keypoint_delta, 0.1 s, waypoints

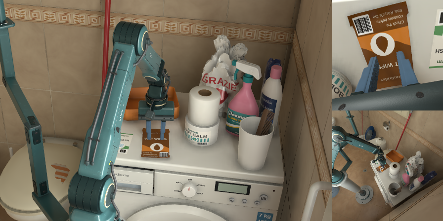R 0 921 1266, 0 100 0, -100 0 -1, 31. Camera 958, 2 55 84, 100 -4 0

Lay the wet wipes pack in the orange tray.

R500508500500500501500500501
